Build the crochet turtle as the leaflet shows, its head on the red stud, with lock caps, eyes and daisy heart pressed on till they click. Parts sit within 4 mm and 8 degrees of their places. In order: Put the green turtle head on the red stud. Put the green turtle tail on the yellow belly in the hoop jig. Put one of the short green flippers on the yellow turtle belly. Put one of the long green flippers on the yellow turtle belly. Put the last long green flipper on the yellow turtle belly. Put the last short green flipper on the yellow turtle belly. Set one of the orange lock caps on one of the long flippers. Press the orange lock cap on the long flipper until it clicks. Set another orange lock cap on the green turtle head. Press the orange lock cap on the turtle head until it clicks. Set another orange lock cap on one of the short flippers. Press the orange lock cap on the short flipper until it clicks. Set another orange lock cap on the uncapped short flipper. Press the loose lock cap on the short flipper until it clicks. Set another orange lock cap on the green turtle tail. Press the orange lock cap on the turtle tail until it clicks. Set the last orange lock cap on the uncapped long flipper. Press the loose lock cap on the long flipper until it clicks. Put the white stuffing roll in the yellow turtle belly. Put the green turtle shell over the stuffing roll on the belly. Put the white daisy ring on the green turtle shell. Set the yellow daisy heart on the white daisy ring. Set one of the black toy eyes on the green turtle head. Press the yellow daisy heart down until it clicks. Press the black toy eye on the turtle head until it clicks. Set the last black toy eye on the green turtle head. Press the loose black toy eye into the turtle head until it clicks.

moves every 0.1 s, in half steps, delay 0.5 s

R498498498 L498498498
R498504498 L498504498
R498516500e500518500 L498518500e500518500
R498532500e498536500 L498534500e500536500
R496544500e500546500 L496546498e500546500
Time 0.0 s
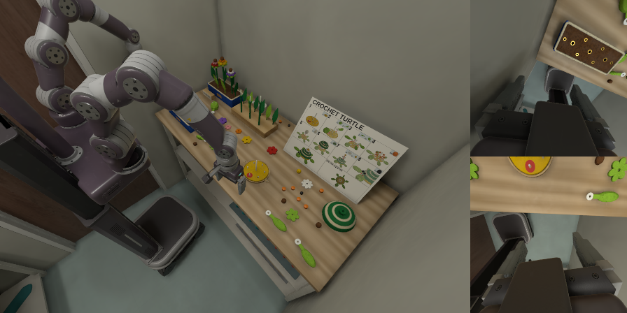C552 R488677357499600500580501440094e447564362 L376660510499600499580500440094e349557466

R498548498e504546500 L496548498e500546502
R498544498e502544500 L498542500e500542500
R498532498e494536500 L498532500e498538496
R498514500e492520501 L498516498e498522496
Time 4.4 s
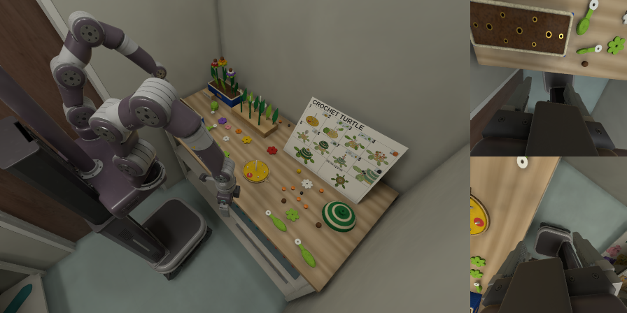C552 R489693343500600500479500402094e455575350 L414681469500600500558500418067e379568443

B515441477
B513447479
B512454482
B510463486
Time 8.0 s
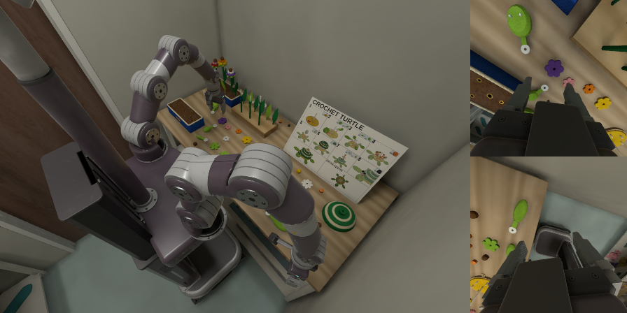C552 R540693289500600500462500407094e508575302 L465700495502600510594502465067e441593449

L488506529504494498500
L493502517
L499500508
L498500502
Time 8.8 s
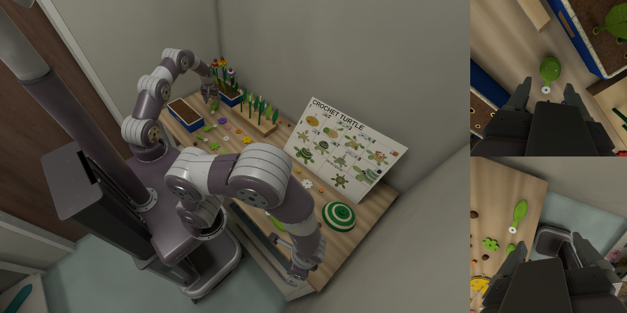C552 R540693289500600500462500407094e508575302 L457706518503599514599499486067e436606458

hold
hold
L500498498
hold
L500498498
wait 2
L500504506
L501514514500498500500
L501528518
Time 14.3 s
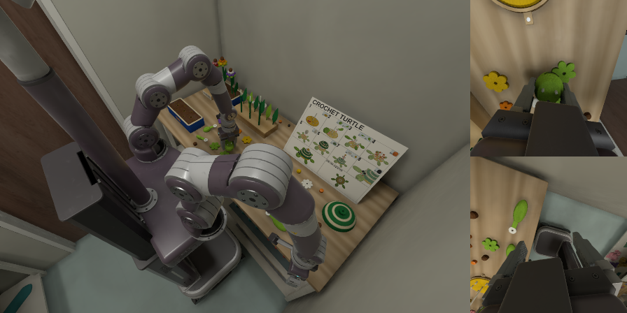C552 R540693289500600500462500407094e508575302 L484711428492600498402492480051e465589417

L519504418490556497500
L515502433490544497500
L512500451492532499500
L507500465496520498500
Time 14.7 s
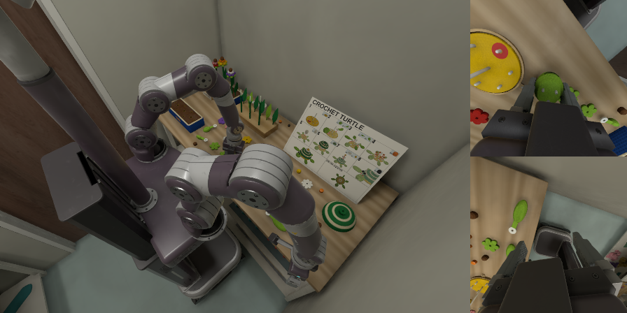C552 R540693289500600500462500407094e508575302 L489712409491599495408493539051e470589407

L504500480498512498500
L503500490
L500498496498502500500
hold
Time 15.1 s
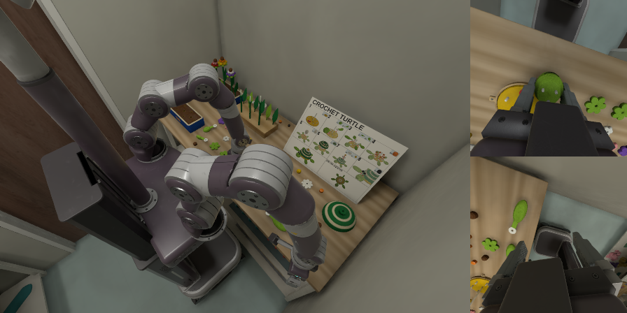C552 R540693289500600500462500407094e508575302 L494713392489599492431499573051e473591394

hold
hold
hold
hold
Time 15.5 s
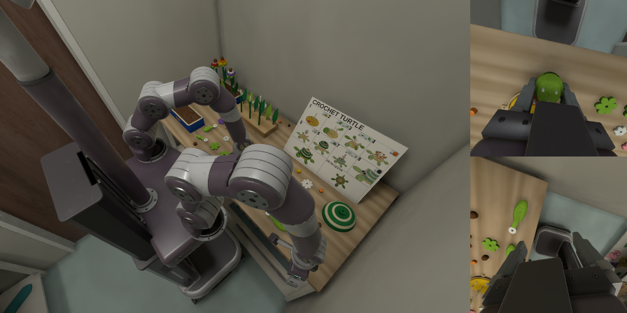C552 R540693289500600500462500407094e508575302 L495713389489599491436500577051e474591393

hold
hold
hold
L496500502
hold
hold
L498498500
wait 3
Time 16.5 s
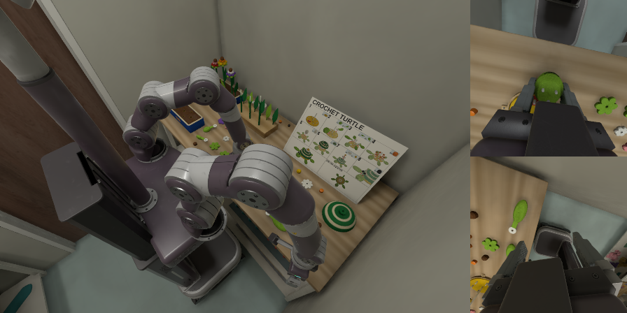C552 R540693289500600500462500407094e508575302 L494713389489599491436500577051e474592393

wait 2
L503502492
L506506481
L508506479
L510506481
L507506487
L501504492
L500504496
L498506498
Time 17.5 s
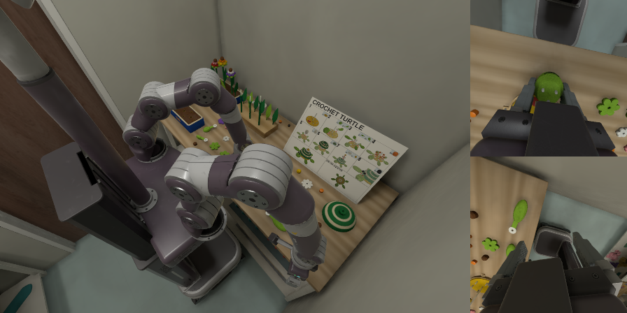C552 R540693289500600500462500407094e508575302 L495714386489599491436500577051e475593391

L498506500
L498506500
L498504502
L498504502
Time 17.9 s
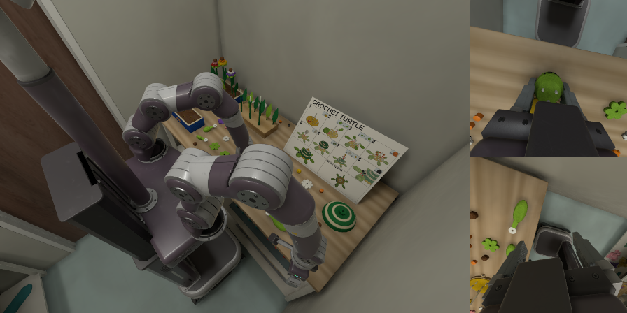C552 R540693289500600500462500407094e508575302 L497716384489599491436500577051e476595389

L498502500
hold
hold
hold
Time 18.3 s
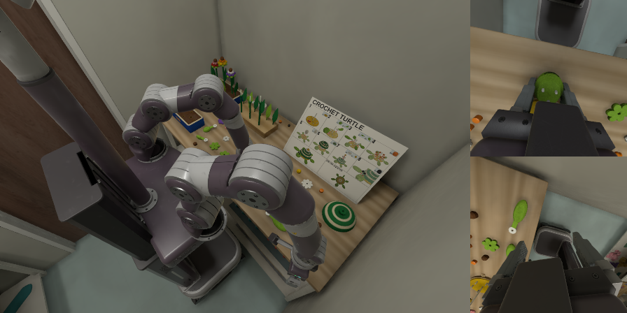C552 R540693289500600500462500407094e508575302 L497717384489599491436500577051e476596389

hold
L498504500
L498508500
hold
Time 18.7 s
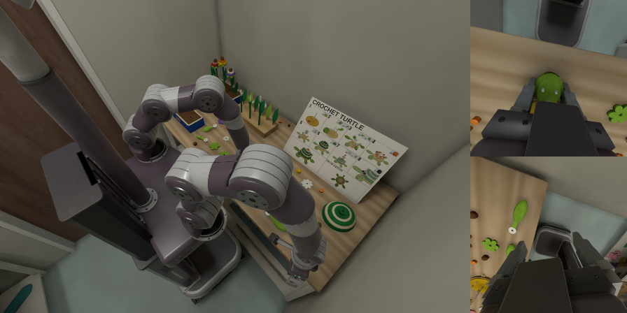C552 R540693289500600500462500407094e508575302 L497718384489599491436500577051e477596389

L498500500500500500511
L498500500
hold
hold
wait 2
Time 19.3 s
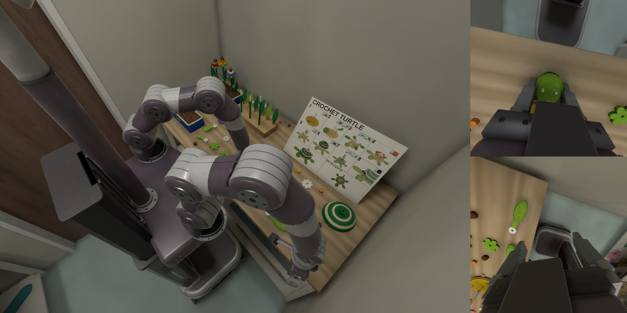C552 R540693289500600500462500407094e508575302 L497719384489599491436500577051e477597389

L496484500
L496468502
L495450506500498498500
Re498500500 L487440513502490500500e477446508
L474440530504460504500
L464450545508430505500
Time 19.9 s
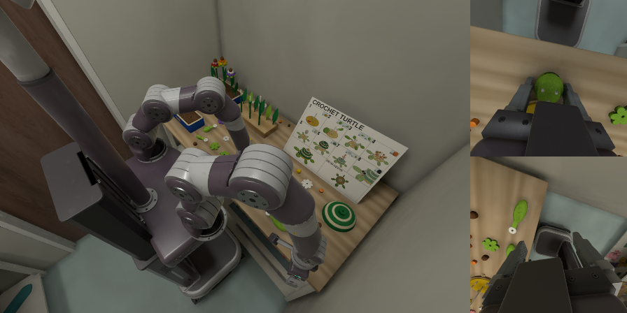C552 R540693289500600500462500407094e508575302 L497719384489599491436500577062e477597389

L458468552509416507500
L460480551509412507500
L462488551510410505500
L462492549510408505470
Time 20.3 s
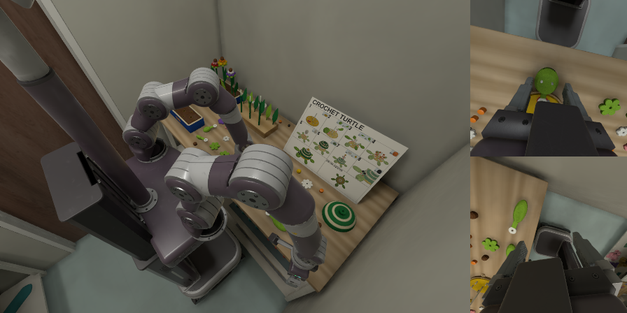C552 R540693289500600500462500407094e508575302 L496710385490599491433500574062e473589390

L464494545509408507500
L466496545508410505500
L466500545510410505500
L467502543508410505500
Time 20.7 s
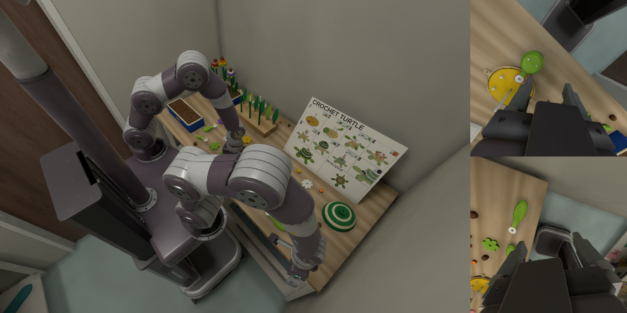C552 R540693289500600500462500407094e508575302 L489702395491599491404493526062e466580397

L469500541508410503500
L467502541508410503500
L467502539506412503500
L469502539506412503500
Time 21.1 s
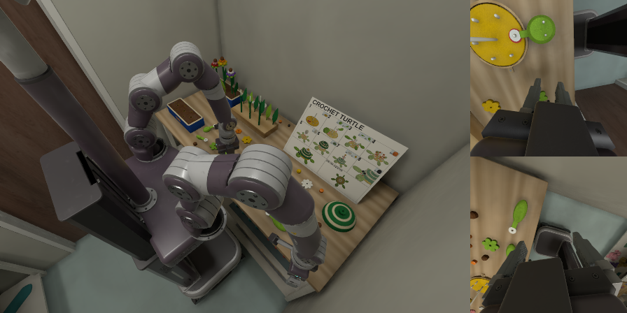C552 R540693289500600500462500407094e508575302 L481700405493599493410490459032e462577403

L469504541506410503500
L469504541506410503500
L469504539506410501500
L471504539506410501500
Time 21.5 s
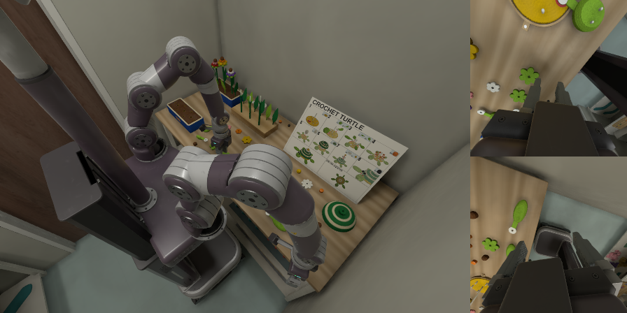C552 R540693289500600500462500407094e508575302 L474701415494600494464493407032e458576411

L469506539506410501500
L469506541506410501500
L467506541504410502500
L467506543504410500500
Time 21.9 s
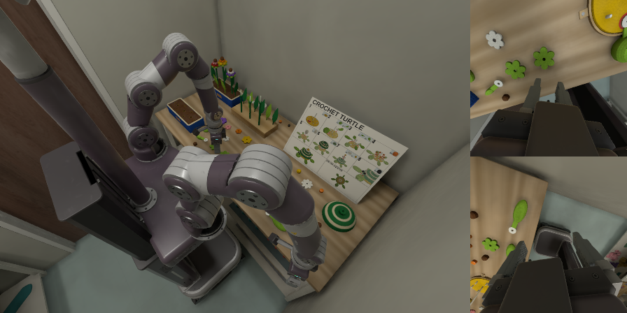C552 R540693289500600500462500407094e508575302 L468702422495600495522496403032e455577416

L467506543504412500500
L465506543504412500500
L466508545504410500500
L464508547504410500500
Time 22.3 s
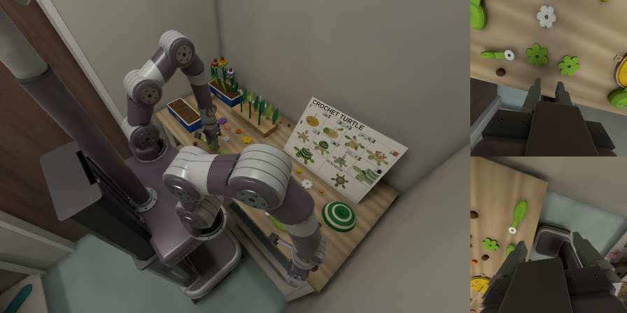C552 R540693289500600500462500407094e508575302 L462703430497600497578500438032e452577423

L464508547504416500500
L466508547502424500500
L467508541502434500500
L473506536502446500500
